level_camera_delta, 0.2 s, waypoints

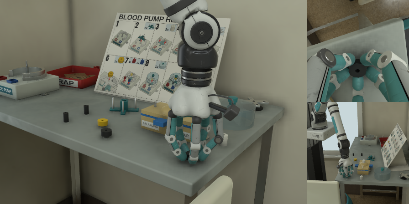R 86 317 655, 0 100 0, -95 0 32, 23, tips 0 -21 147, 19 -6 148, 11 16 148, -11 15 147, -20 -6 147. Base. Camera 337, 1 30 95, 100 -2 0

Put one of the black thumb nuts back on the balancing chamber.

R500491500500500500482t500516491i479507486m486481485r512484486l521507486
